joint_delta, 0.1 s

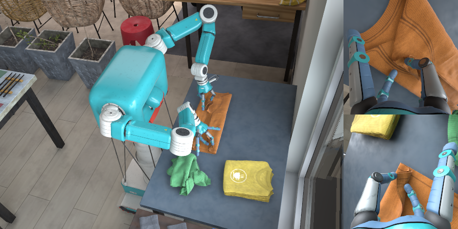R joints 87 20 -97 111 48 -97 -45, 416 -58 39, 59 -22 -78, -73 26 -63, 26, tips 0 -20 123, 95 0 110, 0 20 123, -97 0 108. L joints 100 64 -123 140 -123 52 104, 324 247 35, 18 -1 -98, 98 -1 18, 27, tips 0 20 123, 93 0 111, 0 -20 123, -89 0 115. Torso joints 415. Base. Camera 700 -1000 1369, -30 60 -74, 94 32 -12

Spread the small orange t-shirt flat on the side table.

R498504503503503504499501t500500500i502500498m500500500r501500501 L500497500500507500499501t500500500i503500497m500500500r496500497 B500500500
